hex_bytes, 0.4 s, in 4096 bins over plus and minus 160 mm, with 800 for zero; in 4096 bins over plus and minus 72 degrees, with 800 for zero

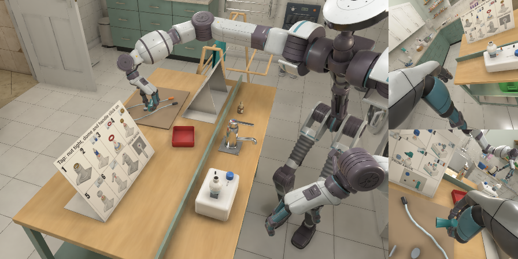R -231 883 1316, 0 100 1, 85 1 -52, 17, tips 22 39 152, 35 77 155, 8 76 154. L 290 754 515, 0 100 0, 98 0 18, 119, tips 22 14 152, 30 -130 154, 6 -130 154. Base. Camera 985, 0 62 78, 100 0 0

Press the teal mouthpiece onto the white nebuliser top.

597BF86F28028086C3FB3800800800800800800800800800800800800800800800000800800800800800800800800800800800800
